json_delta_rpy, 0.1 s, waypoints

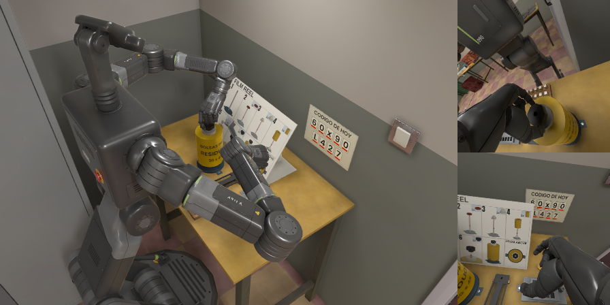R 393 -133 212, 14 47 -87, 95 -31 -1, 44, tips 15 7 125, 15 87 126, 7 43 74, -10 40 66, -21 39 59. L 386 119 220, -1 0 -100, 96 29 -1, 28, tips 15 -17 124, 15 -76 125, 6 -45 63, -10 -42 56, -22 -42 51. Base. Camera -235 -826 1097, 45 59 -67, 79 -61 0

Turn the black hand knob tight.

{"right": {"position": {"x": 0.1, "y": 0.0, "z": -0.1}, "rotation": {"roll": -0.2, "pitch": -0.3, "yaw": 0.4}, "thumb": {"thumb_x": 0.5, "thumb_y": -0.9, "thumb_z": 0.0}, "index": {"index_x": 0.0, "index_y": 0.2, "index_z": 0.0}, "middle": {"middle_x": 0.0, "middle_y": 0.0, "middle_z": 0.1}, "ring": {"ring_x": 0.0, "ring_y": 0.3, "ring_z": -0.7}, "little": {"little_x": 0.3, "little_y": 0.0, "little_z": -0.4}}, "left": {"position": {"x": 0.0, "y": 1.3, "z": -0.5}, "rotation": {"roll": 0.1, "pitch": 0.0, "yaw": 23.0}, "grip": 0.37, "thumb": {"thumb_x": 0.0, "thumb_y": 8.0, "thumb_z": 0.0}, "index": {"index_x": 0.0, "index_y": -7.0, "index_z": 0.0}, "middle": {"middle_x": 0.0, "middle_y": 1.0, "middle_z": 4.0}, "ring": {"ring_x": 0.0, "ring_y": 0.0, "ring_z": 3.0}, "little": {"little_x": 0.6, "little_y": 0.8, "little_z": 0.5}}, "base": {"forward": 0.1, "left": 0.1, "turn_left": 0.0}}
